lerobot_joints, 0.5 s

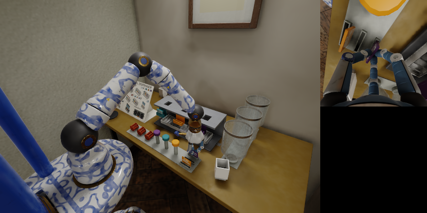R joints 0 57 -35 101 50 39 -59, 482 -211 50, 0 0 -100, 100 -8 0, 6, tips 0 -14 147, 9 6 146, -7 5 147. Torso joints 580. Base. Camera -80 -476 716, 65 55 -52, 60 -79 -8
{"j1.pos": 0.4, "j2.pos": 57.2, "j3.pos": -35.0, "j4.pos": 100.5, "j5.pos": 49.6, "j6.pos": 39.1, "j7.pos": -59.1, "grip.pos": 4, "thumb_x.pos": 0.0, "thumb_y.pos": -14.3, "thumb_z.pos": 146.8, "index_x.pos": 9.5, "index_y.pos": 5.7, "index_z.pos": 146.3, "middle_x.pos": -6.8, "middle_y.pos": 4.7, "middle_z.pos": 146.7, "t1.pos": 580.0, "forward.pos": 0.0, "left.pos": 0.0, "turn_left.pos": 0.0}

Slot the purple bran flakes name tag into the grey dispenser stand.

{"j1.pos": -0.9, "j2.pos": 54.1, "j3.pos": -36.8, "j4.pos": 101.3, "j5.pos": 47.5, "j6.pos": 41.1, "j7.pos": -57.6, "grip.pos": 0, "thumb_x.pos": 0.0, "thumb_y.pos": -1.2, "thumb_z.pos": 140.8, "index_x.pos": -3.7, "index_y.pos": -2.3, "index_z.pos": 138.8, "middle_x.pos": 4.1, "middle_y.pos": -4.2, "middle_z.pos": 138.7, "t1.pos": 580.0, "forward.pos": -0.1, "left.pos": 0.0, "turn_left.pos": 0.0}
